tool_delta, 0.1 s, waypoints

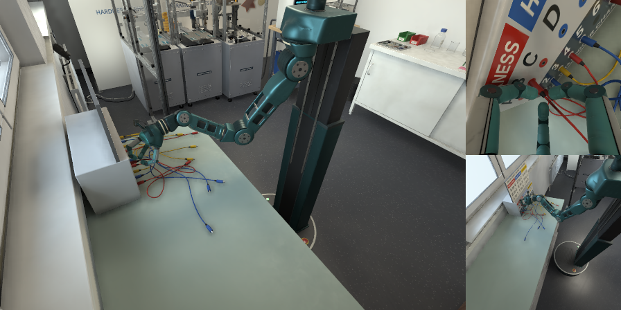R -359 662 741, -54 76 -35, 64 65 41, 21, tips 0 -19 137, 16 9 137, -16 9 137. Base. Camera 792, 1 64 76, 100 -2 0

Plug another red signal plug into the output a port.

R499502480500500500499t500500500i499500500m500500500 B500500500
